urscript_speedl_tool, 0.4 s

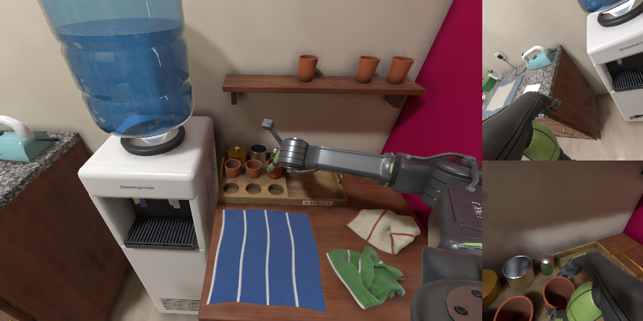R 118 474 583, -37 85 38, 72 0 69, 46, tips 15 15 124, 24 76 125, 6 76 126, -10 42 56, -22 42 51. L -440 299 138, 0 100 0, 47 0 -88, 96, tips 15 12 123, 21 -106 124, 4 -106 125, -13 -107 122, -28 -104 102. Base. Head -28 38. Camera 554, 0 62 79, 100 0 0

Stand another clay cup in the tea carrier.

speedl(in_tool([-0.012, 0.000, 0.020, 0.00, 0.00, 0.00]), a=5) # right
rq_move(171) # right
set_thumb([0.000, 0.000, 0.000]) # right
set_index([0.000, 0.000, 0.000]) # right
set_middle([0.000, 0.000, 0.000]) # right
set_ring([0.000, 0.000, 0.000]) # right
set_little([0.000, 0.000, 0.000]) # right
speedl(in_tool([0.000, 0.000, 0.000, 0.00, 0.00, 0.00]), a=5) # left
rq_move(0) # left
set_thumb([0.000, 0.000, 0.000]) # left
set_index([0.000, 0.000, 0.000]) # left
set_middle([0.000, 0.000, 0.000]) # left
set_ring([0.000, 0.000, 0.000]) # left
set_little([0.000, 0.000, 0.000]) # left
set_base([0.000, 0.000, 0.000])
set_head([0.00, 0.00])
